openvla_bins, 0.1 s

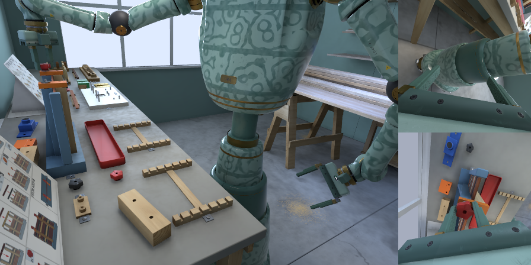R -575 -248 911, -5 92 39, 54 -31 79, 36. L 387 206 879, -77 45 45, -21 -85 49, 110. Base. Camera 1258, 4 -92 -39

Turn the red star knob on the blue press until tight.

128 128 128 127 143 135 1 128 128 128 128 128 128 255 128 128 128
